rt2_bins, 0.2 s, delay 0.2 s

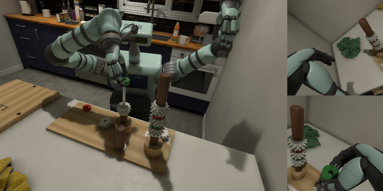R 569 19 1124, 8 45 -89, 98 -18 0, 30, tips 13 16 104, 18 58 106, 3 59 105. L 493 307 1259, 0 0 -100, -100 0 0, 81, tips 13 10 103, 18 -89 104, 3 -90 105. Base. Camera 1020 103 1360, -84 -2 -54, -8 99 8

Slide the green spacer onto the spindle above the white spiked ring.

0 128 128 121 128 128 128 209 128 128 128 128 128 128 128 128 128 128 128 128 128 128 128 0 128 128 128 128 128 128 128 128 128 128 128 128
